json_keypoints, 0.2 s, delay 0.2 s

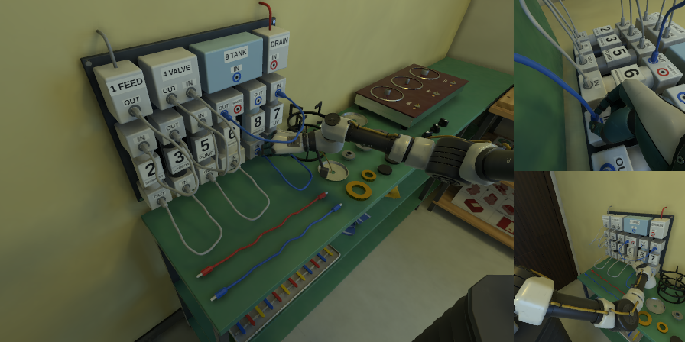R 583 -547 899, 74 -25 -63, 63 60 49, 2, tips 17 35 124, 17 59 126, 7 45 63, -10 43 56, -22 42 51. Base. Camera 436 169 1481, 17 -72 -67, -97 -24 1
{"arm": {"points": [494.6, -516.2, 974.1, 576.0, -553.3, 893.4, 589.9, -540.0, 904.3], "thumb": [16.6, 35.2, 124.0], "index": [17.1, 59.5, 125.6], "middle": [6.9, 45.0, 63.3], "ring": [-9.8, 42.9, 56.2], "little": [-21.8, 41.7, 50.8]}, "base": [0.0, 0.0, 0.000]}

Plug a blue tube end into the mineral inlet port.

{"arm": {"points": [480.9, -514.2, 966.8, 566.1, -549.1, 888.5, 582.3, -529.8, 902.9], "thumb": [16.5, 29.1, 123.9], "index": [16.5, 64.6, 125.6], "middle": [6.9, 44.5, 64.4], "ring": [-9.8, 42.6, 57.2], "little": [-21.5, 41.7, 50.7]}, "base": [0.4, -0.4, 0.000]}
